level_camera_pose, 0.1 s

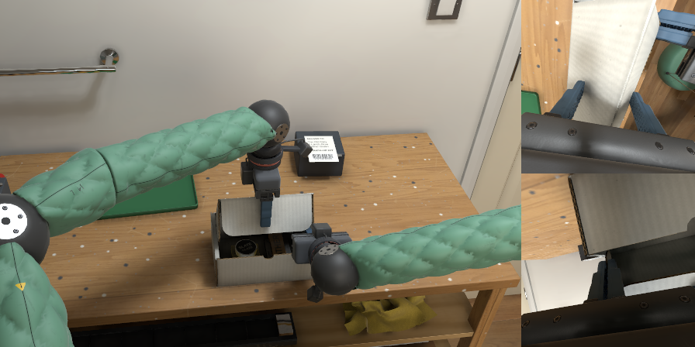R 132 844 881, -11 42 90, -99 -2 -11, 2. L 28 793 895, 0 100 -1, 14 -1 -99, 70. Base. Camera 952, 2 62 79, 100 -3 0
R533711470489542590401498489002 L507698474500600499514499401070 B500500500

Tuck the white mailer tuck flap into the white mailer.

R533711470489541590401498489014 L507698474500600500514500401069
